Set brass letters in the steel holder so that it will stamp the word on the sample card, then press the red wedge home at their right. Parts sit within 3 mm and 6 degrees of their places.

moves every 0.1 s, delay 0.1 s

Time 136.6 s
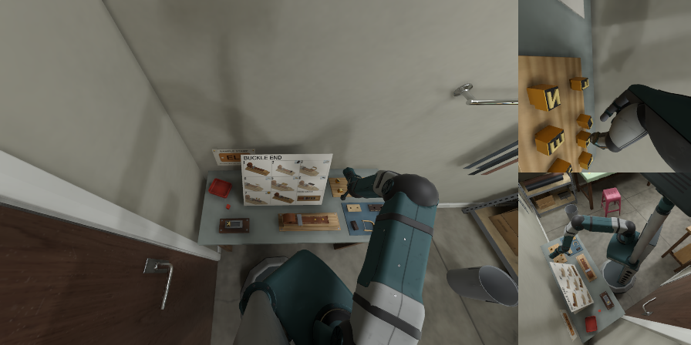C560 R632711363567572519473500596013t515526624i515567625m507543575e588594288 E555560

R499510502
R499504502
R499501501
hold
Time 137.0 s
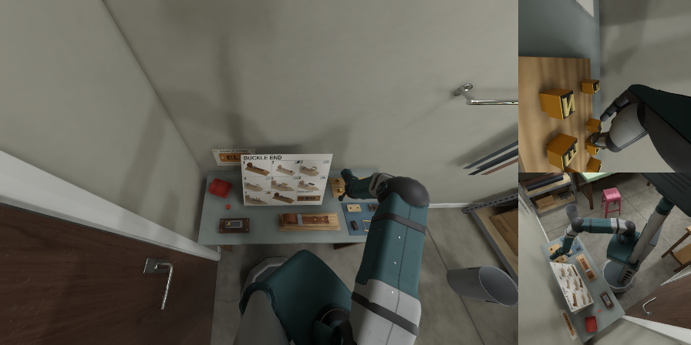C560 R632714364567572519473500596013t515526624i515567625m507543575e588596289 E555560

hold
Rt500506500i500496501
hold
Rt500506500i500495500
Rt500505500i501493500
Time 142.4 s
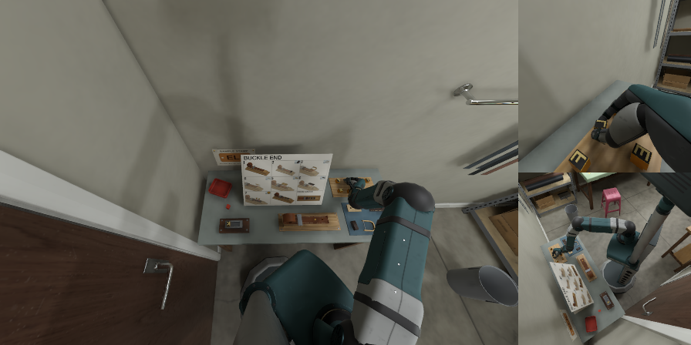C560 R628716363480572567596500529006t515532625i516562626m507543569e593600286 E555560

Rt500491500i500510499m500500502
Rt500493500i500507499
Rm500500502
Ri499500500m499500503
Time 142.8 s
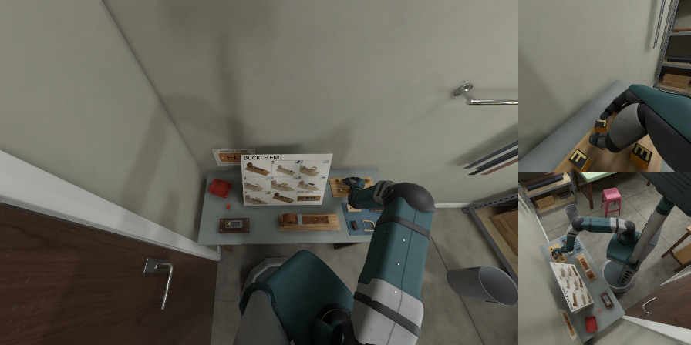C560 R628716363480572567596500529018t515524625i516571625m507543572e593600286 E555560

hold
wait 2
R500497500499498497500
R500495500497496495500
R500493501495493491500
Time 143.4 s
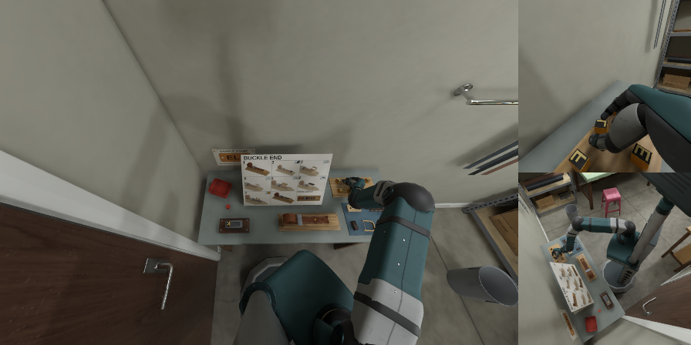C560 R628715363481573565595498531018t515524625i515571625m506543573e593599286 E555560

R500493502493489487500
R499492502490486483500
R498492502488484481500
R498492502488482479500
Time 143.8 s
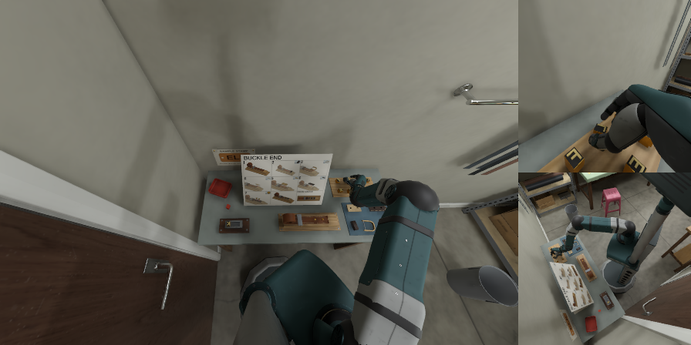C560 R628713363487584553587484547018t515524625i515571625m506543573e593595286 E555560

R498492502488481478500
R497494502487481478500
R497495502487481479500
R497496502488481479500
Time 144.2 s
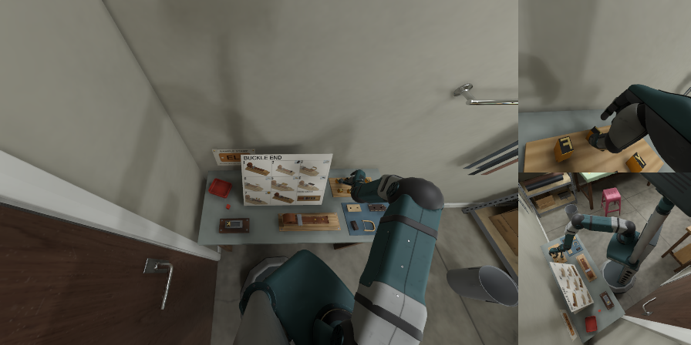C560 R628710363503594535562471573018t515524625i515571625m506543573e591591286 E555560

R497496502488481478500
R496497501488481478500
R496498501489481478500
R496499501489481478500
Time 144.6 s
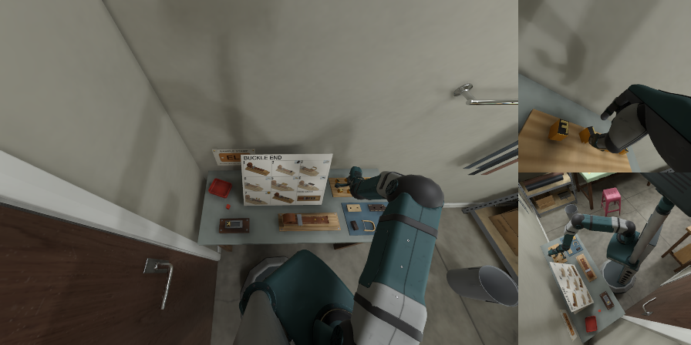C560 R627709363526594522529470591018t515524625i515571625m506543573e589590287 E555560

R497500501488481478500
R497502500489481479500
R497504500490482480500
R498505500491484482500
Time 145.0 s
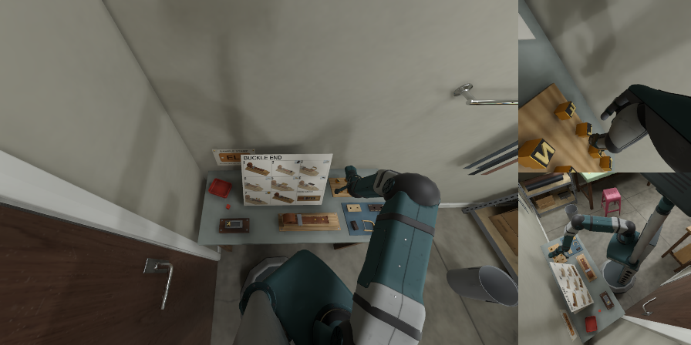C560 R627709363550585518495482598018t515524625i515571625m506543573e587590288 E555560

R498506500492486484500
R499507499494489487500
R499509499495492490500
R499509499497495494500
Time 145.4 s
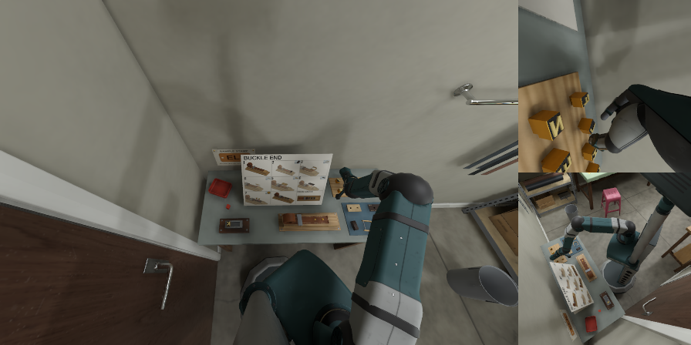C560 R627711363563575520475495597018t515524625i515571625m506543573e586592289 E555560

R499508500499497497500
R500505500
hold
R500500500500500500500
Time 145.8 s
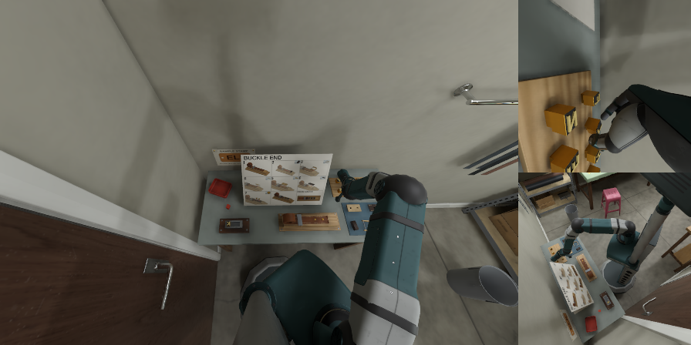C560 R627714363566572521470500595018t515524625i515571625m506543573e586595289 E555560

hold
Rt500506500i500495500
hold
Rt500506500i500495500
Rt500505500i500495500
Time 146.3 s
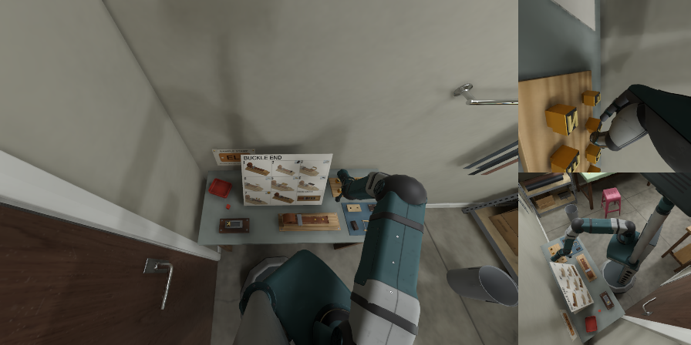C560 R627714363566572521470500595010t516529625i515566625m506543573e586595289 E555560

Rt499505500i500495500m500500501
Rt500501500i500498500
Rt500503499i500496499m500500499
Rm500500497
